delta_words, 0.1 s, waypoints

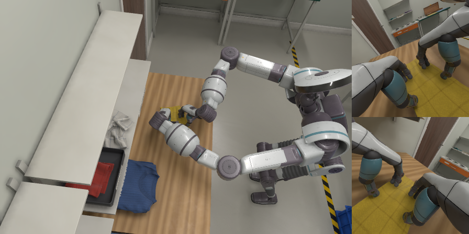R 143 1383 972, -20 98 -2, -42 -7 90, 55, tips 21 20 153, 30 96 154, 5 96 155. L 42 1383 946, 18 98 6, 2 6 -100, 56, tips 21 -20 153, 30 -96 155, 6 -96 155. Base. Camera 2194, 5 81 58, 100 -7 0

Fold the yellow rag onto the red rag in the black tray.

R right 1 down 6 away 1 tipaway 0 open 1t500501500i500500500m500500500 L down 5 tipaway 0 open 1t500499500i500500500m500500500 B500500500
